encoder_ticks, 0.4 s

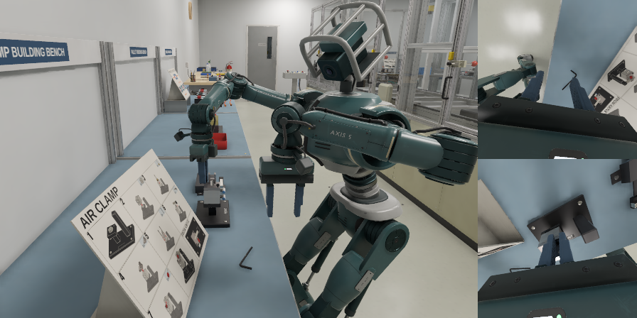R joints 111 10 -113 78 -64 77 87, 500 -19 129, -1 1 -100, -45 -89 0, 9. L joints 118 76 -104 114 101 -99 -64, 382 358 180, 1 0 -100, 98 -21 1, 50. Torso joints 337. Base. Camera 661 1001 517, -25 -92 -30, -97 26 0
3314,2166,759,2931,1322,2924,3035,9,3394,2909,868,3341,3202,916,1316,50,337,0,0,2048

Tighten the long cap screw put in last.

3334,2162,731,2938,1344,2909,3237,0,3394,2909,868,3341,3202,916,1316,50,336,0,0,2048
